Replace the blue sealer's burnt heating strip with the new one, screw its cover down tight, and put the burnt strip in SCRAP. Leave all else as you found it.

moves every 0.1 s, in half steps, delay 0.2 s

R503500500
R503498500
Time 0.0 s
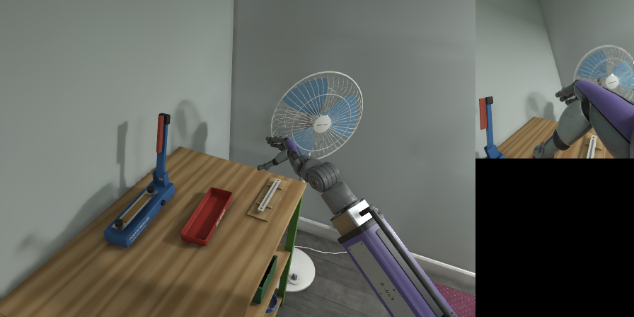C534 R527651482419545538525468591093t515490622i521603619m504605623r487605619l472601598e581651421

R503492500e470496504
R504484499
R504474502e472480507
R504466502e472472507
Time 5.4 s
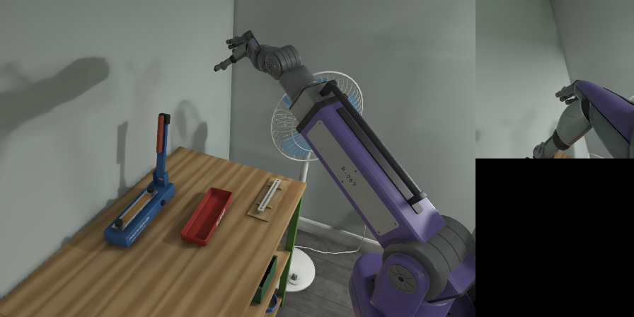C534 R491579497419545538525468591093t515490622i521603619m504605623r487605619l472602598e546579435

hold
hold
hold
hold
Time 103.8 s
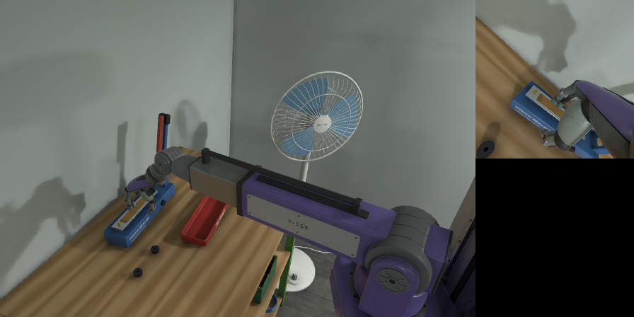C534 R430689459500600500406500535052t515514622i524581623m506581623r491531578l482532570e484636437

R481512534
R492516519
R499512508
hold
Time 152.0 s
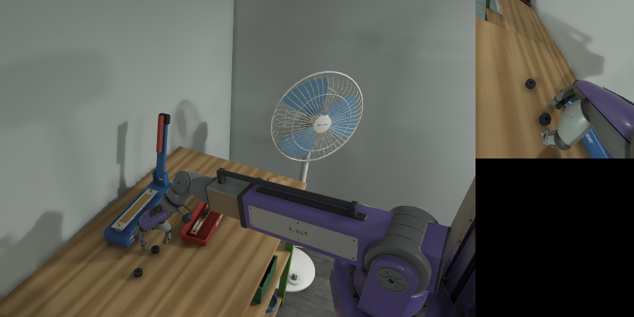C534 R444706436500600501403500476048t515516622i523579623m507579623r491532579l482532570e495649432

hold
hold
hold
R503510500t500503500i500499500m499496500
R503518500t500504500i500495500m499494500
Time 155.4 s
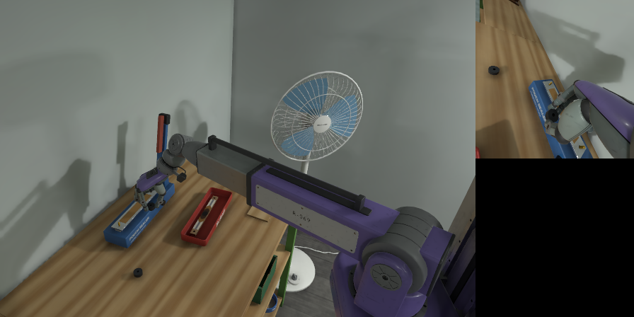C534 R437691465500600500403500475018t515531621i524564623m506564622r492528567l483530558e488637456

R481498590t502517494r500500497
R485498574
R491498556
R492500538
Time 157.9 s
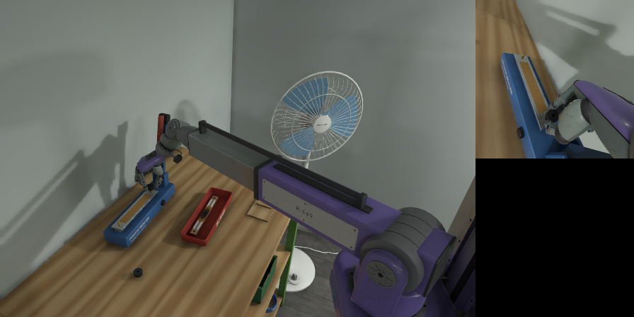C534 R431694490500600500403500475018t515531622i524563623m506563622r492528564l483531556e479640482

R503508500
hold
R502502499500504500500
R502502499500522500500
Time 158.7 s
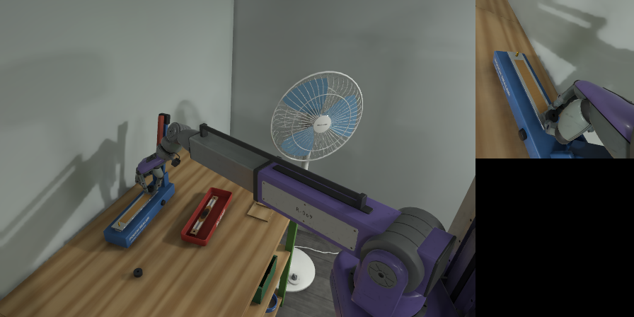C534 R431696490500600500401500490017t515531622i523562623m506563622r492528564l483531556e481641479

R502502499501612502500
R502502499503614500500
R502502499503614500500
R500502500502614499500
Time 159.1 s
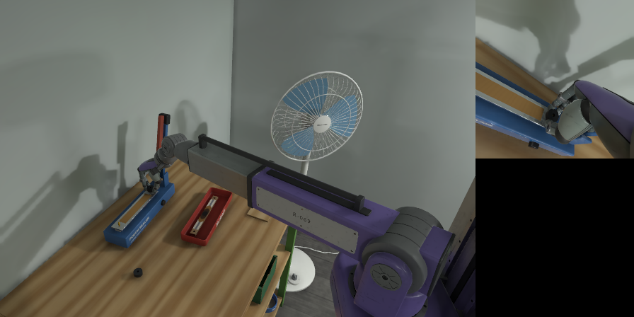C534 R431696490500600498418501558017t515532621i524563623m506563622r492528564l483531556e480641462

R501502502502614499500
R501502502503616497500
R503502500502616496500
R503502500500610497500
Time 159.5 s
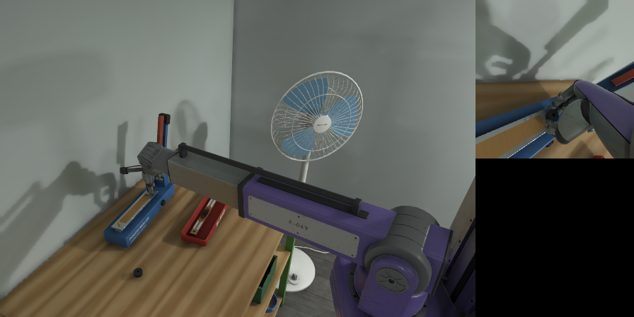C534 R431696490499600499484501599016t515532621i524563623m506563622r492528564l483531556e466641450

R503502500500598497500
R503502500500564497500
hold
hold
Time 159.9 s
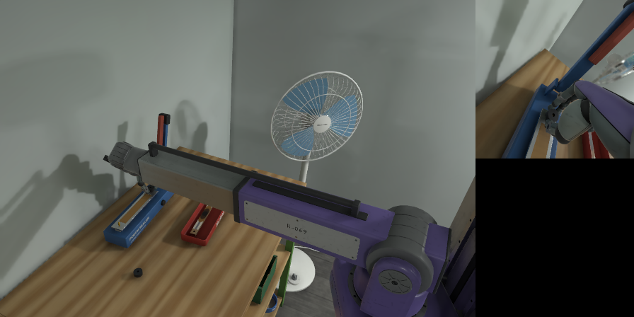C534 R431696490499600500556500583017t515532621i524563623m506563622r492528564l483531556e446641452

hold
Rt502511497i499493499m500496499r500500499
R503500500500498500500t499500500i500501500m500501500r500500499
R503500500498492501500t500499500r499500500
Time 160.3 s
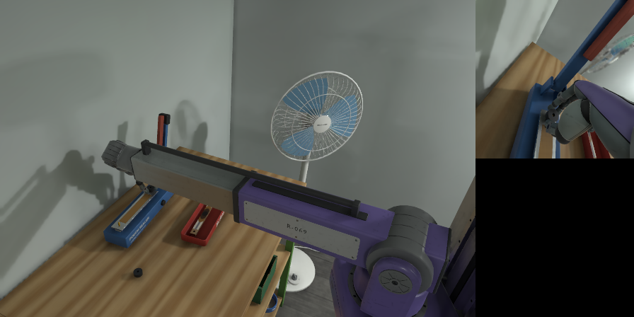C534 R431696490500600501565500576017t515531621i524563623m506563622r492528564l483531556e443641454

R503502500498486501500r499500500
R503502500500472500500t500500499i500501500m500501500r500500499
R503502500500454500500t500500499r500500499
R502500499500428500500t500497500i500504500m500504500
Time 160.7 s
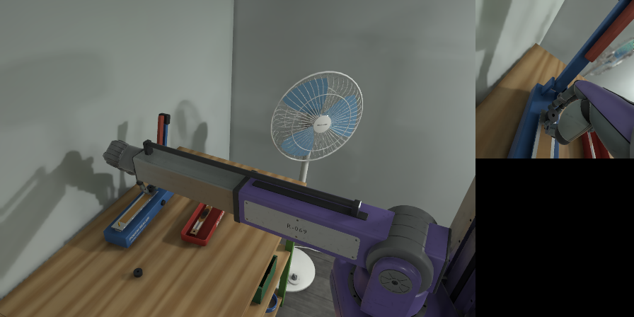C534 R431696490500600500559500580020t515529622i524564623m506565622r492528564l483531556e444641453

R503500500500404500500i500503500
R503500500500392500500t499497500m500502500
R503498500501388502500t500499500r500500503l500499503
R503498500500388503500i500501499m500501500r500499505l499500508
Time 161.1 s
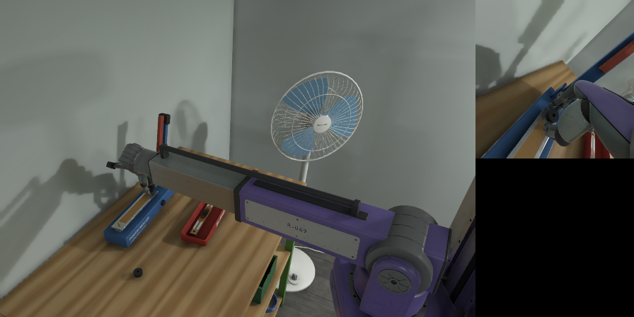C534 R431696490501600499510501600026t515526621i524567623m506568622r492528564l483531556e456641449

R503498500500388503500r499502509l500500507
R503498500500388503500i500502500r499501506l500502509
R504498502500388503500r499501504
R503498503498388504500r500501503l500501505
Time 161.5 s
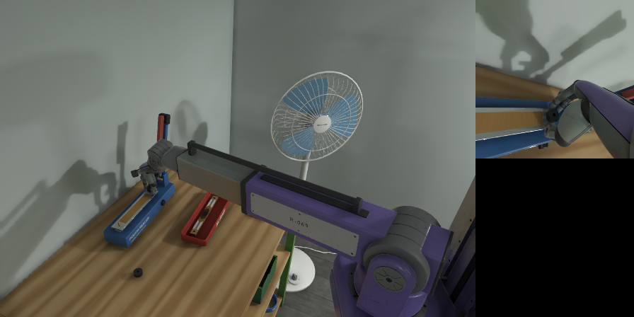C534 R431696490502600500437501577028t515526621i524568622m506569622r492529571l482530563e474641454

R503498503498390504500r500501503
R501498502498392504500
R501496502497404503500r500501502l500501502
R501496502497438503500l500501502
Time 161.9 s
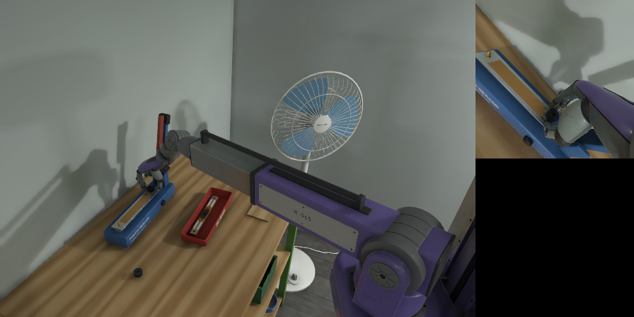C534 R432696490501600501401501512029t515526621i524570623m506569622r492530577l482531568e482641470

hold
hold
hold
R503500500500500500500
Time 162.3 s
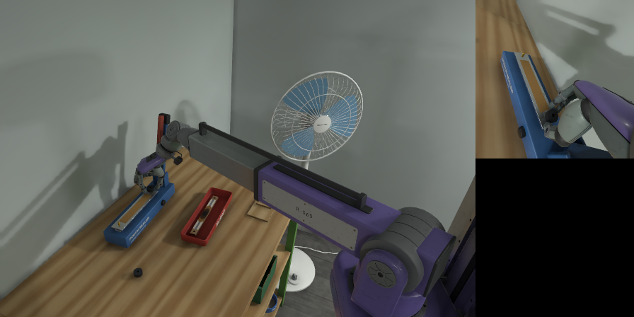C534 R431695490500600500403500475029t515526621i524570623m506569622r492531578l482532570e480641482

Rt500502501i500496500m500498501
R502500499500502500500t500504501i500494500m500496501
Ri500494500m500496500
R502502499500504500500t500505500i500495500m500494500
R503502500500514500500t500503499i499498499m500498499
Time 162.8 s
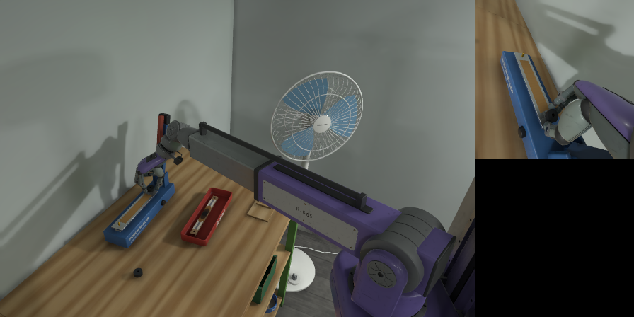C534 R431695490500600500403500476023t515528622i524566623m506567623r492531578l482532570e480641482

R503500500500532500500t501510497i499495499m500495498r500499497l501500499
R503500500500558500500t502517494i498491498m500492496r500499496l501499496
R502500499500588500500t502519493i498489498m500490496r500499496l502499496
R502500499500606500500t502519492i498489497m500490496r500499496l502499496
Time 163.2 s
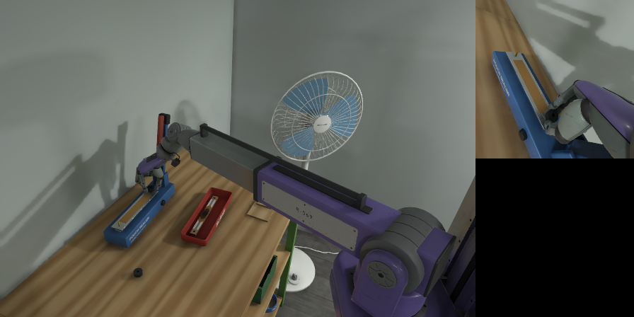C534 R431696490500600500400500491019t515531622i524563623m506565623r492531577l482532569e481641480

R502500499503612500500t503521492i498488497m499489496r500499496l501499496
R502500499503612500500t503520492r500499496l501499496
R502500499503612500500r500499496l501499496
R500500500502612499500r500499496l501500496
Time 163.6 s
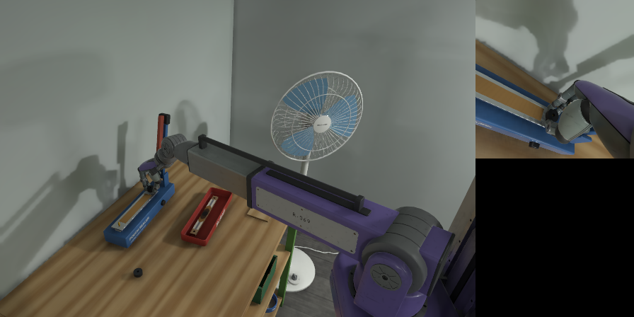C534 R431696490500600499420501560017t515532621i524563623m506564622r492530573l483531564e481641463

R500500500502612499500
R501500502503614497500m501491496r500499496
R501500502502614496500r500499496l500500498
R501500502500612497500
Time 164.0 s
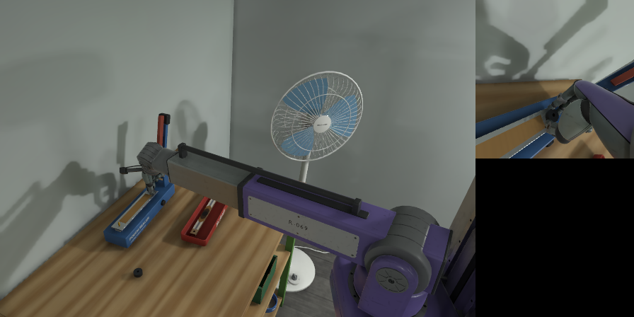C534 R431696490499600499485501599016t514532621i524563623m505563622r492529569l484530559e468641451

R503500500500606497500
R503500500500580497500t504521492r500500497l500501500
R503498500500542497500
R503498500499514498500
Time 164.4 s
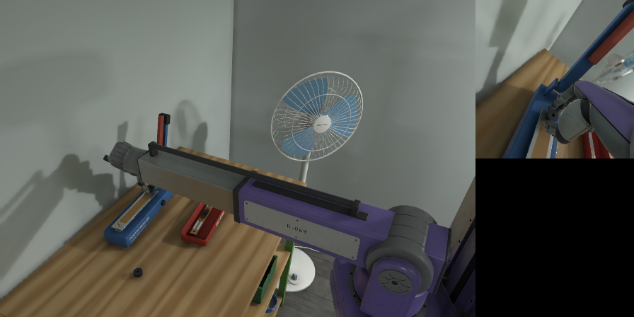C534 R431696490499600501556500583016t514531622i524562623m506563622r492528566l484530557e448641451

hold
hold
R503500500499498498500t502511497i499495499m500495499
Rt500501500i500501500m500501500r500500501
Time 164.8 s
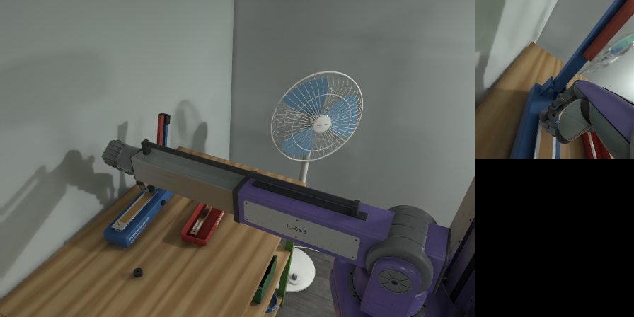C534 R431696490500600501565500576016t514531622i524562623m506563622r492528565l483531557e443641454

R503500500500492500500t500499500r500500501
R502500499500486500500i500501500r500500499
R502500499500472500500t500500499i500501500m500501499r500500499
R502500499500454500500t500500499i500501500
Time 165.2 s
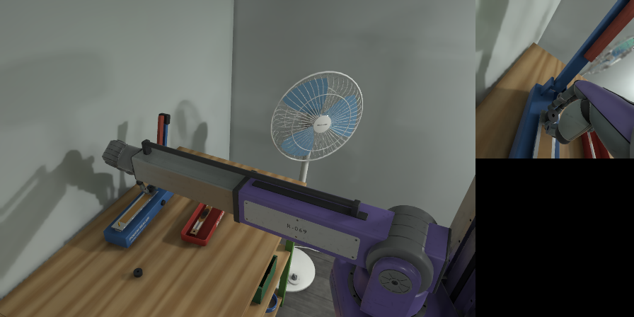C534 R431696490500600500562500578020t514529622i524563623m506565623r492528566l483531557e443641454

R503500500500426500500t500496500i500505500m500505500r500500501
R503500500500404500500t500495500i499506500m500505501r499501505l499501504
R504500499500392503500t501496500m500504501r499501506l499500508
R504500499500388503500t501499500m500501500r499503509l500499508
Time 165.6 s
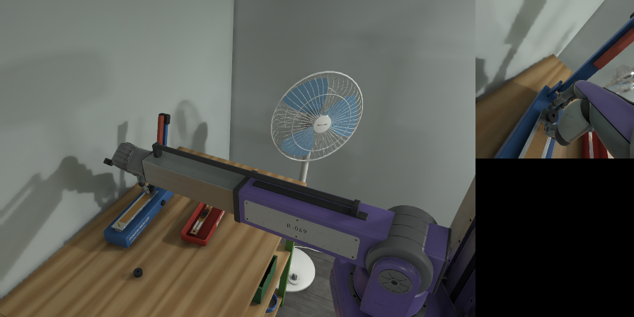C534 R431696490501600500528500596025t514527622i524566623m506568622r493528566l483531557e451641450

R503500500500388503500t501501500r500502506l500501508
R503500500500388503500m500499500r500502505l500502504
R503498500500390503500l500502504
R504498502500388503500r500501502
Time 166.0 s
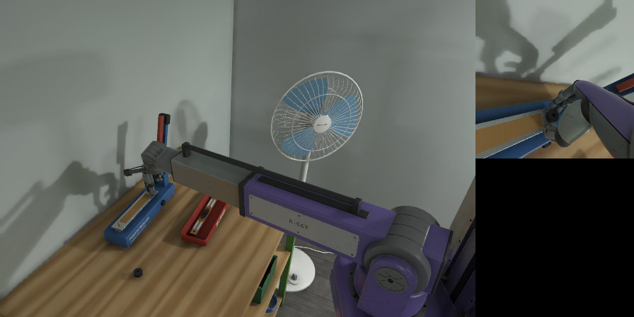C534 R431696490501600499453501588030t515525622i523570623m506570623r492530575l482531567e470641452

R503498503500388503500l500500503
R501498502498390504500l500500501
R501498502498392504500l500500501
R501498502497404503500l500500501
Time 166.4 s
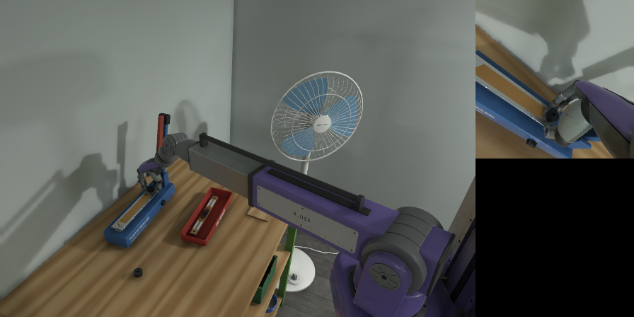C534 R432696490502600501405501530029t515525622i523570623m506569623r492532578l482532570e481641465

R501498502497438503500
hold
hold
hold
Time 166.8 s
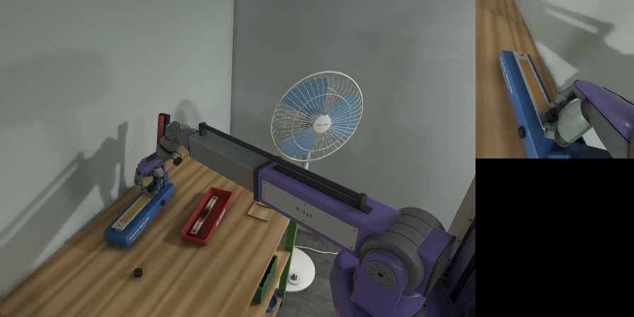C534 R431696490500600500403500476029t515525622i523570623m506569623r492532578l482532570e480641482

hold
Rt500503500i500495500m500497500
R503500500500502500500t500504500i500494500m500495500
R503500500500504500500t500504500i500493500m500495500
R502500499500508500500t500504500i500495499m500495500
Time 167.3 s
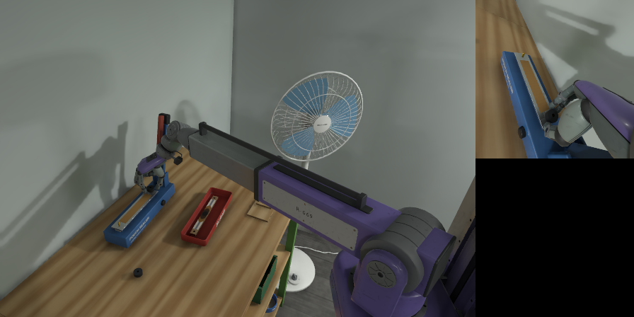C534 R431696490500600500403500476026t515527622i524568623m506568623r492532578l482532570e480641483

R502500499500522500500t500504500i500498500m500499500
R503500500500544500500t500503499i500497499m500498499
R503502500500574500500t502512496i499493499m500494497r500499496l501500498
R502502499502598499500t503519492i498488497m499489495l501499496
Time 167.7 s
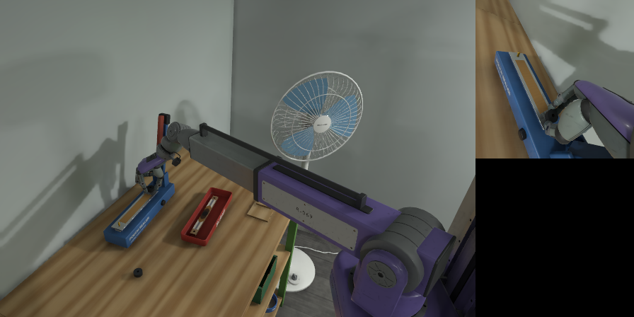C534 R431696490500600499401500487020t515529622i524564623m506565623r492532578l482532570e480641481

R502500499502610499500t503520492i498487497m499489496r500499496l502499496
R502500499503612500500t503520492i498486496m499489496r500499496l502499496
R502500499503610500500r500499496l501499496
R502500499503612500500r500499496l501499496
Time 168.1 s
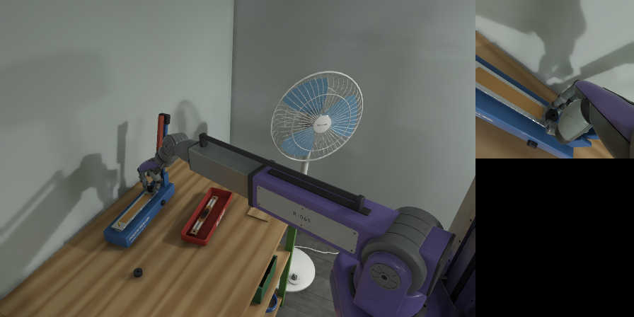C534 R432696490501600499414501552016t515531621i525563623m506563622r492531575l483531566e481641465

R502500499502612499500r500499496l501499496
R500500500502612499500t504520492r500499496l501500496
R500500500502614499500
R500500500503614497500i496488497r500499496
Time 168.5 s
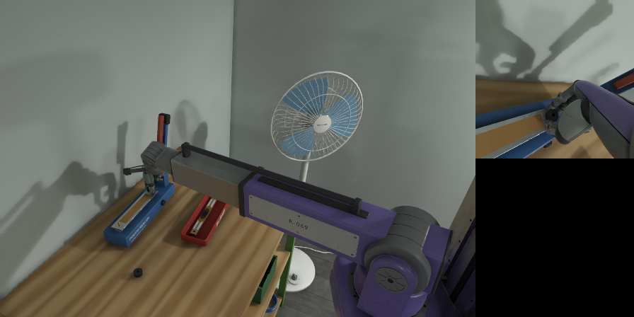C534 R432696490499600499476501597016t514531621i525562623m505562622r492529570l484530561e470641451

R500500500500608497500r500499496l500501498
R501500502500596497500
R503500500500562497500
Rt505521492m501492497r500500497
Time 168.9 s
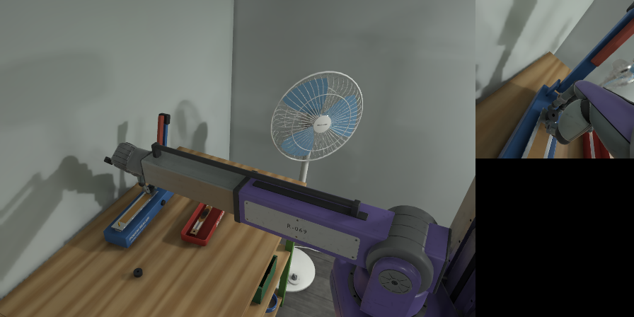C534 R431696490498600500550501587016t514531621i524562623m505562622r492528567l484531558e450641450

R502500499499506498500
hold
hold
R502500499499498498500t502511496i499494498m500496498r500500499
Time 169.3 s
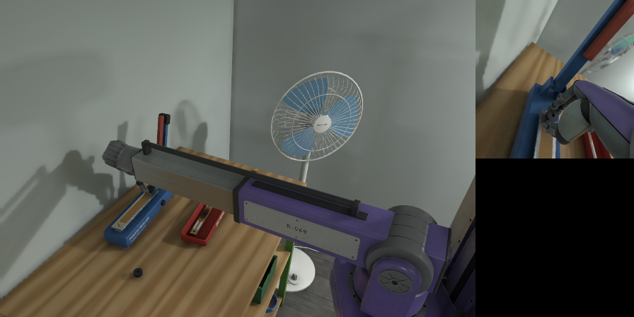C534 R431696490500600501565500576016t514531621i524562623m506562622r492528565l483531557e443641453

Rt501500500i499500500m499500500r500500501
R503500500500492500500t500499500i499500500m500501500r500500501
R503500500500486500500t500499500i499500500r499500500
R503500500500472500500t500499500m501501500r500500499
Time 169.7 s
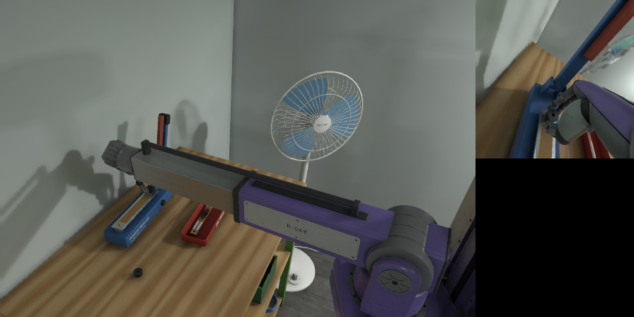C534 R431696490500600500564500576019t514530621i524564623m505563623r493528565l483531557e443641454

R502500499500454500500t500499500i500501500m500501500
R502500499498428501500t500495500i500505500m500505500r501500500
R503500500498404501500i501507500m500506500r500500503l499500502
R503500500501390502500t500497500i500505499r499502508l499500509
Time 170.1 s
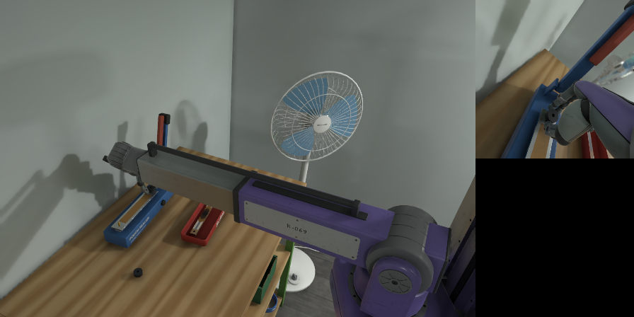C534 R431696490500600500544500590022t515528622i523565623m506565623r493528565l483531557e447641451

R503500500501388502500t500501500i500502499m500501500r499502508l499500506
R503500500500388503500i500500499r499502508l499501507
R503498500500388503500r499502505l500501506
R503498500500390503500l500501506
